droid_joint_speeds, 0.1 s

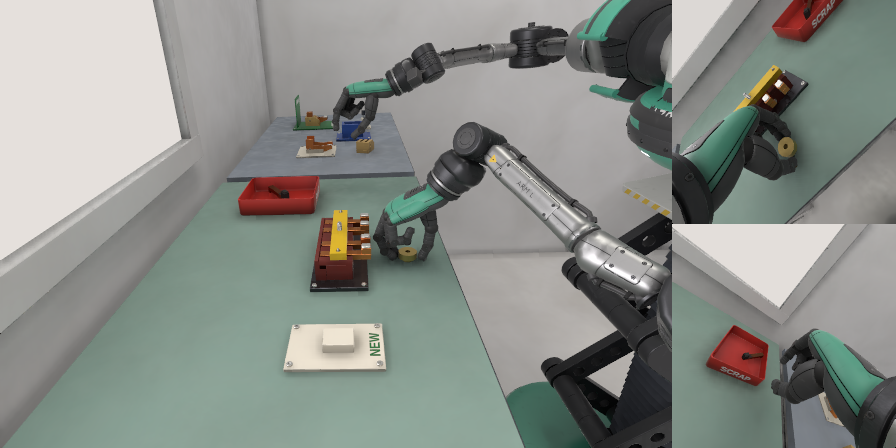R joints 76 83 -69 119 32 -51 67, 580 -355 162, 42 -6 -91, 89 -16 42, 16, tips 15 25 124, 15 68 126, 7 43 74, -10 40 66, -21 39 60. L joints 51 19 -58 108 21 -85 46, 490 -37 17, -2 0 -100, -95 31 1, 34, tips 15 -22 125, 23 -71 126, 6 -72 125, -10 -40 66, -22 -39 60. Torso joints 206. Base. Camera 605 601 378, 1 -90 -43, -100 1 -5

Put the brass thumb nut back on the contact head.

[0.00, 0.00, 0.00, 0.00, 0.00, 0.00, 0.00, 0.83, 0.000, 0.000, 0.000, 0.000, 0.000, 0.000, 0.000, 0.000, 0.000, 0.000, 0.000, 0.000, 0.000, 0.000, 0.000, 0.00, 0.00, 0.00, 0.00, 0.00, 0.00, 0.00, 0.74, 0.000, -0.012, 0.000, 0.000, 0.017, 0.000, 0.000, 0.013, 0.000, 0.000, 0.000, 0.000, 0.000, 0.000, 0.000, 0.000, 0.000, 0.000, 0.00]
